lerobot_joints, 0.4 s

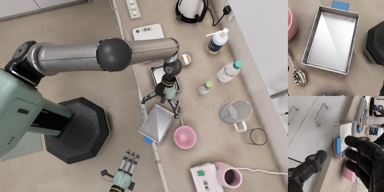R joints 73 30 -87 87 -36 25 55, 551 96 77, -10 87 -48, -5 48 88, 29, tips 0 -24 145, 23 22 147, 0 22 147, -23 22 147. L joints 121 15 138 86 77 26 -165, 554 362 103, 15 -59 -80, -98 -16 -6, 126, tips 0 86 138, 23 -85 140, 0 -85 140, -23 -85 140. Torso joints 713. Camera 564 171 1033, -11 21 -97, 87 49 1
{"right_j1.pos": 73.2, "right_j2.pos": 30.1, "right_j3.pos": -86.9, "right_j4.pos": 87.4, "right_j5.pos": -35.7, "right_j6.pos": 25.4, "right_j7.pos": 55.0, "right_grip.pos": 23, "right_thumb_x.pos": 0.0, "right_thumb_y.pos": -24.0, "right_thumb_z.pos": 145.1, "right_index_x.pos": 23.0, "right_index_y.pos": 22.4, "right_index_z.pos": 146.6, "right_middle_x.pos": 0.0, "right_middle_y.pos": 22.3, "right_middle_z.pos": 146.7, "right_ring_x.pos": -23.0, "right_ring_y.pos": 21.9, "right_ring_z.pos": 146.9, "left_j1.pos": 120.6, "left_j2.pos": 15.2, "left_j3.pos": 137.7, "left_j4.pos": 85.8, "left_j5.pos": 77.0, "left_j6.pos": 25.9, "left_j7.pos": -165.2, "left_grip.pos": 100, "left_thumb_x.pos": 0.0, "left_thumb_y.pos": 85.9, "left_thumb_z.pos": 138.3, "left_index_x.pos": 23.0, "left_index_y.pos": -84.7, "left_index_z.pos": 139.9, "left_middle_x.pos": 0.0, "left_middle_y.pos": -84.9, "left_middle_z.pos": 139.7, "left_ring_x.pos": -23.0, "left_ring_y.pos": -85.0, "left_ring_z.pos": 139.6, "t1.pos": 713.0}

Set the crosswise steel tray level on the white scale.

{"right_j1.pos": 73.1, "right_j2.pos": 30.0, "right_j3.pos": -87.0, "right_j4.pos": 87.3, "right_j5.pos": -35.6, "right_j6.pos": 25.5, "right_j7.pos": 55.0, "right_grip.pos": 22, "right_thumb_x.pos": 0.0, "right_thumb_y.pos": -23.8, "right_thumb_z.pos": 145.2, "right_index_x.pos": 23.0, "right_index_y.pos": 22.3, "right_index_z.pos": 146.8, "right_middle_x.pos": 0.0, "right_middle_y.pos": 22.2, "right_middle_z.pos": 146.8, "right_ring_x.pos": -23.0, "right_ring_y.pos": 21.7, "right_ring_z.pos": 146.9, "left_j1.pos": 116.9, "left_j2.pos": 15.0, "left_j3.pos": 141.0, "left_j4.pos": 81.7, "left_j5.pos": 76.4, "left_j6.pos": 26.3, "left_j7.pos": -165.5, "left_grip.pos": 100, "left_thumb_x.pos": 0.0, "left_thumb_y.pos": 82.9, "left_thumb_z.pos": 140.3, "left_index_x.pos": 23.0, "left_index_y.pos": -80.7, "left_index_z.pos": 142.9, "left_middle_x.pos": 0.0, "left_middle_y.pos": -80.9, "left_middle_z.pos": 142.7, "left_ring_x.pos": -23.0, "left_ring_y.pos": -81.0, "left_ring_z.pos": 142.6, "t1.pos": 713.5}
